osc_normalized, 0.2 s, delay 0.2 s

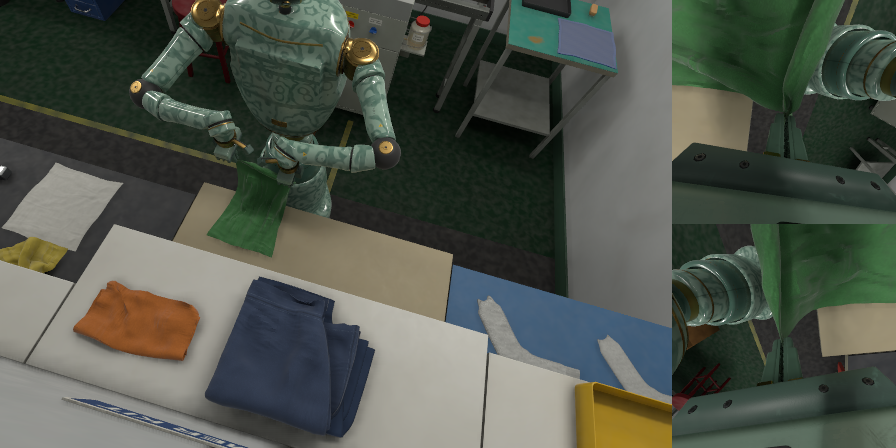R 341 -97 127, -16 0 -99, 99 0 -16, 2. L 351 112 102, -16 0 -99, -99 0 16, 3. Base. Camera 1037 349 1198, -46 -3 -89, -26 96 10

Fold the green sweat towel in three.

[0.009, -0.001, -0.081, 0.000, 0.000, 0.000, 0.97, 0.001, -0.003, -0.089, 0.000, 0.000, 0.000, 0.99, 0.000, 0.000, 0.000]
